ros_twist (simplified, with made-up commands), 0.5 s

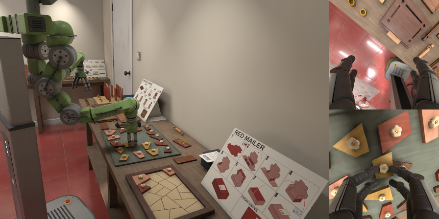R 386 -334 40, 16 15 -98, 54 81 22, 22, tips 18 -19 146, 18 19 146, -18 19 146, -18 -19 146. L 459 462 207, 0 0 -100, 34 -94 0, 126, tips 18 74 147, 18 -74 147, -18 -74 147, -18 74 147. Base. Camera -355 -1323 640, 68 67 -30, 71 -70 4

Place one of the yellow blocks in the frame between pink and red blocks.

right_twist: {linear: {x: 0.000, y: 0.000, z: 0.000}, angular: {x: 0.00, y: 0.00, z: 0.00}}
right_gripper: {position: 0.003}
right_thumb: {thumb_x: 0.000, thumb_y: 0.006, thumb_z: 0.002}
right_index: {index_x: 0.000, index_y: -0.003, index_z: 0.004}
right_middle: {middle_x: 0.000, middle_y: -0.004, middle_z: 0.004}
right_ring: {ring_x: 0.000, ring_y: 0.003, ring_z: 0.004}
left_twist: {linear: {x: 0.000, y: 0.000, z: 0.000}, angular: {x: 0.00, y: 0.00, z: 0.00}}
left_gripper: {position: 0.126}
left_thumb: {thumb_x: 0.000, thumb_y: 0.000, thumb_z: 0.000}
left_index: {index_x: 0.000, index_y: 0.000, index_z: 0.000}
left_middle: {middle_x: 0.000, middle_y: 0.000, middle_z: 0.000}
left_ring: {ring_x: 0.000, ring_y: 0.000, ring_z: 0.000}
cmd_vel: {linear: {x: 0.000, y: 0.000}, angular: {z: 0.000}}
